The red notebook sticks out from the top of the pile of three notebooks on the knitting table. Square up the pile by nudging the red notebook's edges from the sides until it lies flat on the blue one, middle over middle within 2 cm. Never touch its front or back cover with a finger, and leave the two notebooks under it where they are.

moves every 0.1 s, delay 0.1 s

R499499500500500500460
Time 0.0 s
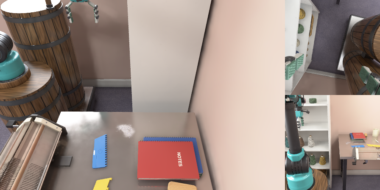C542 R426610508500600500400500501116

R501501494500500499460
R505503483500500497460
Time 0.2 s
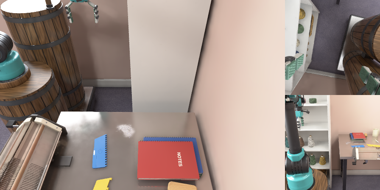C542 R426610508500600500400500501116

R509506470501500496500
R512509458501500496460
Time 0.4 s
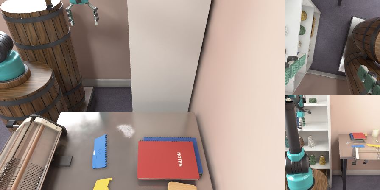C542 R427611503503600501400503501105

R514510452500501495460
R515510450500501495460
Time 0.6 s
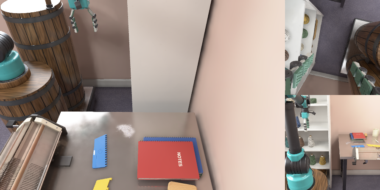C542 R431613493506600502400506501077

R514510450500500495460
R514510449499500495460
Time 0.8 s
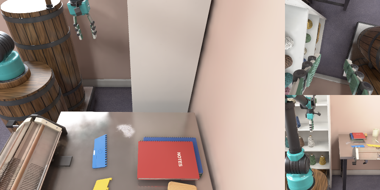C542 R434616482509600503400509502048

R515511449499500494460
R516511450500500494500
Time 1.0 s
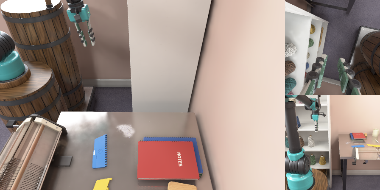C542 R437619470513599503401513502019

R515511450500501494500
R516510449500501493500
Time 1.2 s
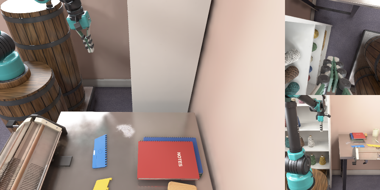C542 R441621459518598504402518502000

R516510450500501493500
R517511450500500493500
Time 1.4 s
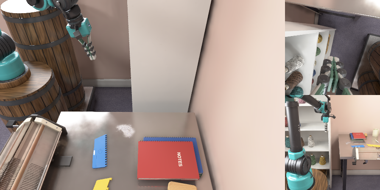C542 R445624448523597505403523503000

R518511451500500492500
R517510451500501492500
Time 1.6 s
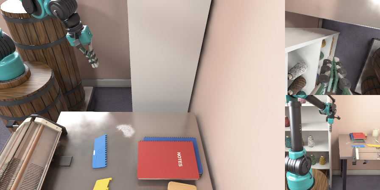C542 R449627436528596506404528503000

R517511451500501493500
R518511451500501493500
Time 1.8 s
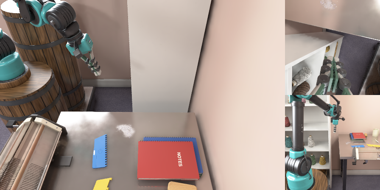C542 R453629425534594506406533504000

R519511451500501492500
R518510452500500492500
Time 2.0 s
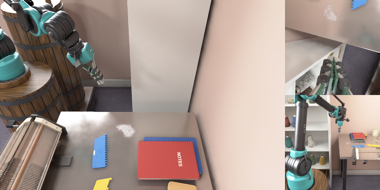C542 R458632414539592507408538504000

R519510452500500493500
R519511452501501493500
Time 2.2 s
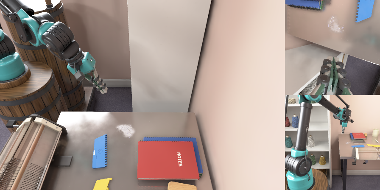C542 R462635403544590507410544504000

R519511452501501493500
R519510452500501494500
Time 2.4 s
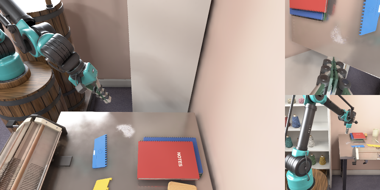C542 R467638393549587508413548506000

R520510453500501494500
R520511453500500494500
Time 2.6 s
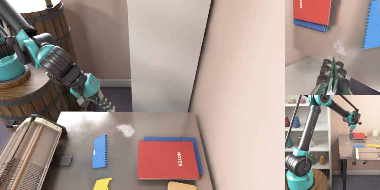C542 R471640382552585508415552506000

R519511452500500495500
R520511453500501495500
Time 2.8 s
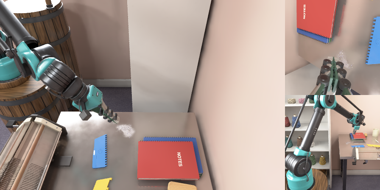C542 R476643371556583509417555506000

R520511453500501495500
R519511452500500495500
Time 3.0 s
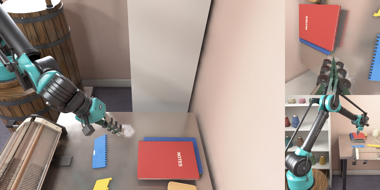C542 R481646360558581509419558507000

R520510453500500495500
R520510453500501495500
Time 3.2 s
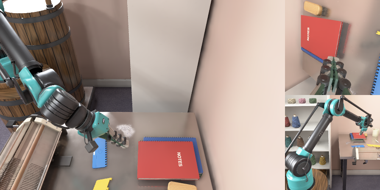C542 R486649349561579510421561507000

R519510453
R519510454500501498500
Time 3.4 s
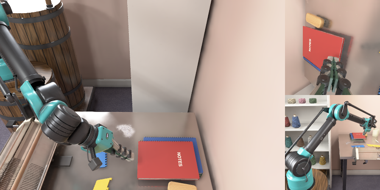C542 R490652338563577510423563508000

R516508462
R511505474
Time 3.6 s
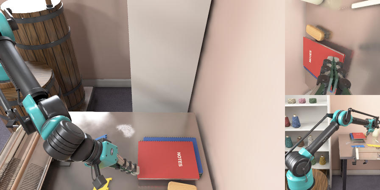C542 R494655328564576510423563508000

R506502487
R502499496
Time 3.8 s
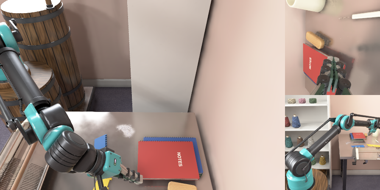C542 R497656323564576510423563508000

R500497500
hold
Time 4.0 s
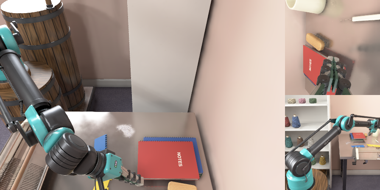C542 R497656323564576510423564508000

hold
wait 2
R499496502
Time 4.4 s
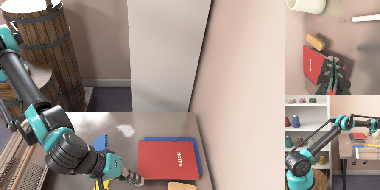C542 R497656323564576509423564508000

hold
hold
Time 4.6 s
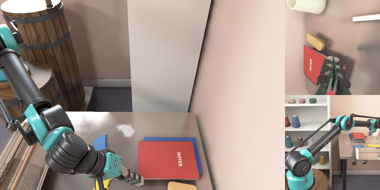C542 R497656323564576509423564508000

R504501501
R510505502
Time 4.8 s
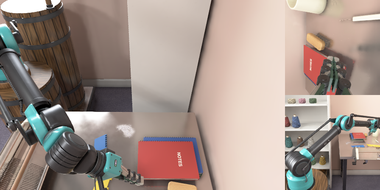C542 R497656323564576509423564508000

R517511503
R522515504
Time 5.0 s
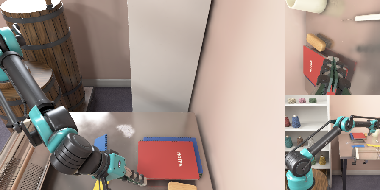C542 R500658323564576509423564508000

R522515504
R519513504
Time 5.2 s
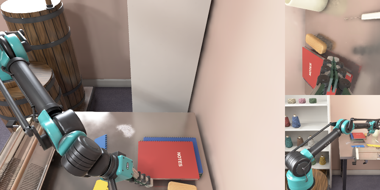C542 R506662324564576510423564508000

R514507507
R509502511
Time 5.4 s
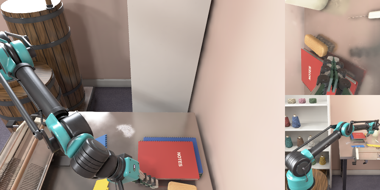C542 R510665325564576510423564508000

R505499512
R503498511500501500500
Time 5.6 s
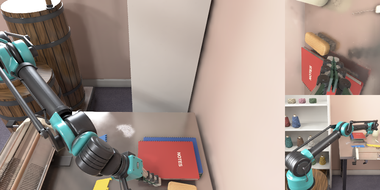C542 R511666328564576509423564508000

R504498512
R505497513
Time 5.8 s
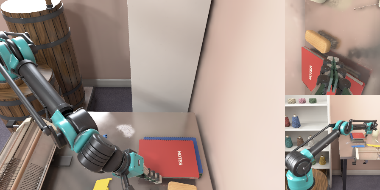C542 R512666330564576509423564509000

R504497512
R502498509
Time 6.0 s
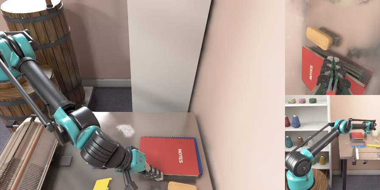C542 R513666332564576509423564509000

R496498501
R489498494
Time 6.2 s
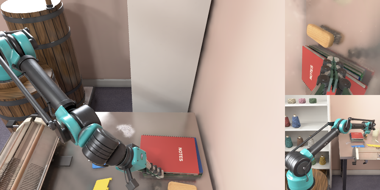C542 R514666334564576509423564509000

R478499494
R470501498
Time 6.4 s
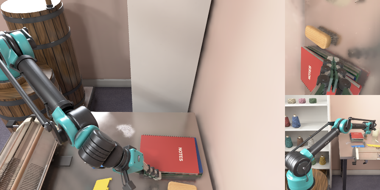C542 R511666332564576509423564509000

R463501500
R460502500
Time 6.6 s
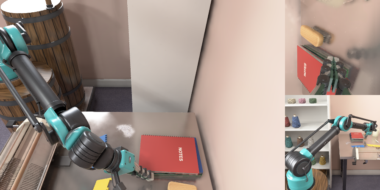C542 R503667332565576509424564509000

R465501504
R474501509
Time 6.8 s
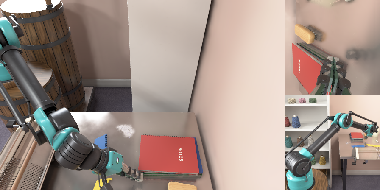C542 R495667332565576509424564509000

R485500519
R495500526
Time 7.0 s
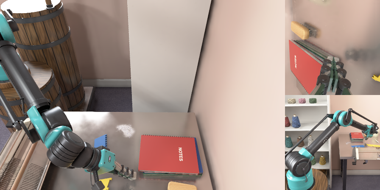C542 R490668334565576509424564509000

R503499525
R506498519
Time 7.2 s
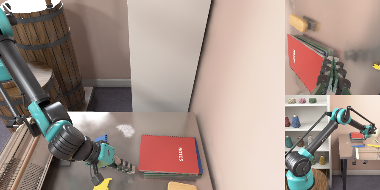C542 R490668340565576509424564509000

R509498511
R511498504
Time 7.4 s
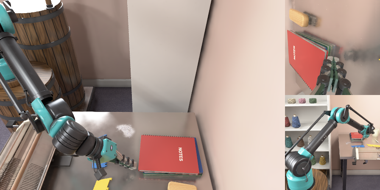C542 R491668343565576509424564509000

R511498501
R509498501
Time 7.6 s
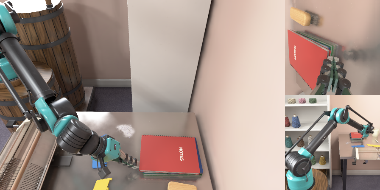C542 R494668344564576509423564509000

R505498501
hold
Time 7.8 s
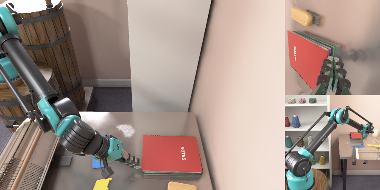C542 R496668344564576509423564509000

hold
hold
R495490500
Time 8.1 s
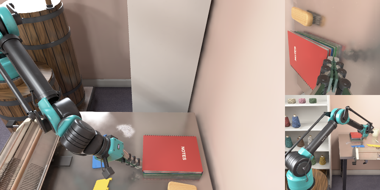C542 R496668344564576509423564509000

R489481499500500500540
R481470498500500500540
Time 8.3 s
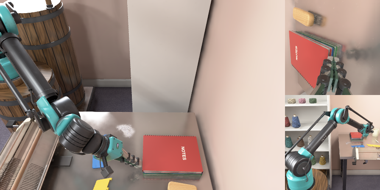C542 R495666344564576509423564509000

R476462498500500500540
R473458498500500500540
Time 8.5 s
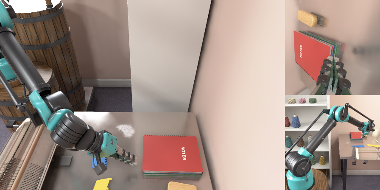C542 R490659343564576509423564509000

R473457497500500500540
R473458497500500499540
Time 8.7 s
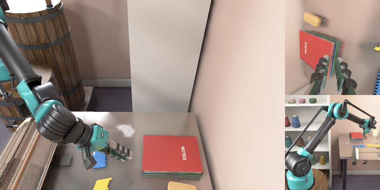C542 R484650342564576509423563509022

R476460498500500499540
R481469498500500500540
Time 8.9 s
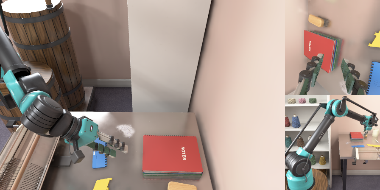C542 R478641341565576509424564509050

R487480499500500500540
R494489500500500500540
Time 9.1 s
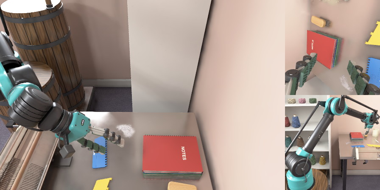C542 R475635341564576509423564509078

R498495501499500500531
hold
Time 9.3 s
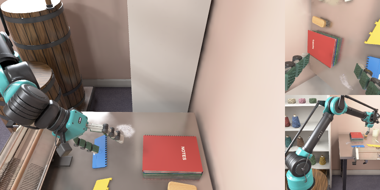C542 R474634341564576509423563509106

hold
hold
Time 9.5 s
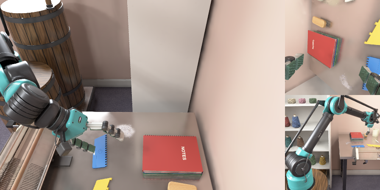C542 R474634341564576508423564508116

hold
R499498501
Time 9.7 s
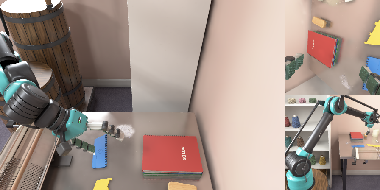C542 R474634341564576508423564509116

hold
hold
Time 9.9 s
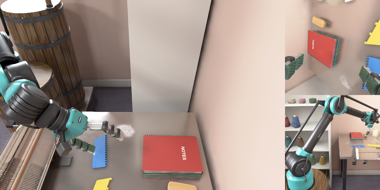C542 R474634341564576508423564508116

hold
hold
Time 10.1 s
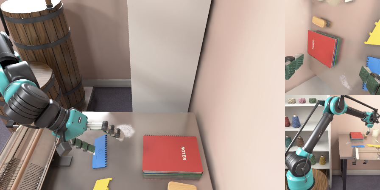C542 R474634341564576508423564508116

done
